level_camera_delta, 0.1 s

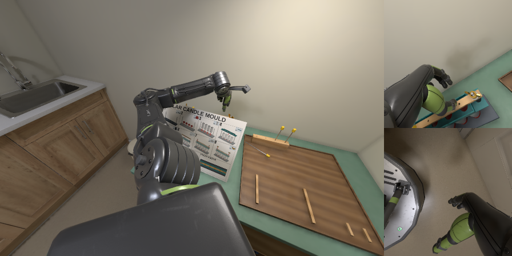R 196 990 -373, -74 67 1, 67 74 -8, 96, tips 15 -12 123, 21 106 124, 4 106 125, -13 107 122, -28 104 102. L 185 386 607, 9 99 8, -39 11 -92, 34, tips 15 -22 124, 24 -71 125, 6 -72 125, -10 -40 66, -21 -39 59. Base. Head 73 42. Camera 1427, 0 67 74, 100 0 0

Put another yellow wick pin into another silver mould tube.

R500500500500500500500t500500500i500500500r500500500 L561500479499502501501t500500500i500500500m500500500r500500500l499500500 B500500500
